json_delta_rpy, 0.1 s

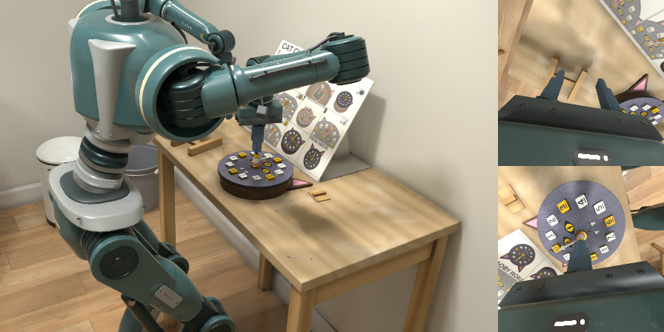R 334 -42 884, 0 0 -100, -96 28 0, 0. L 367 214 879, -1 0 -100, 42 -91 0, 60. Base. Camera -382 -1105 1519, 48 74 -47, 85 -53 4

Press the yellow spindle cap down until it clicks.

{"right": {"position": {"x": -0.1, "y": -0.2, "z": -1.9}}}
